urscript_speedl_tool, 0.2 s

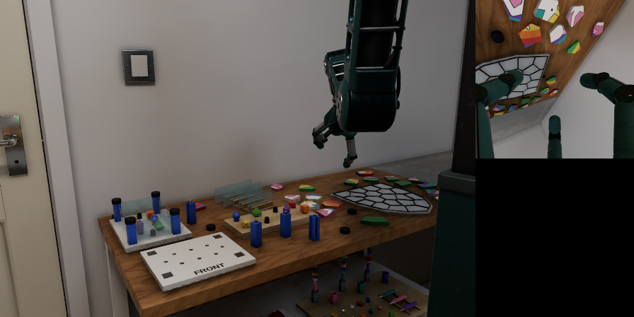R 270 198 992, 6 75 66, -22 -63 74, 82, tips 0 -55 153, 40 23 153, -40 23 153. Base. Camera 381, -1 22 98, 100 3 0

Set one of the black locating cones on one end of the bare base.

speedl(in_tool([0.074, -0.023, -0.022, -0.08, -0.01, 1.16]), a=5)
rq_move(147)
set_thumb([0.000, 0.026, 0.000])
set_index([-0.036, -0.018, 0.000])
set_middle([0.036, -0.018, 0.000])
set_base([0.000, 0.000, 0.00])
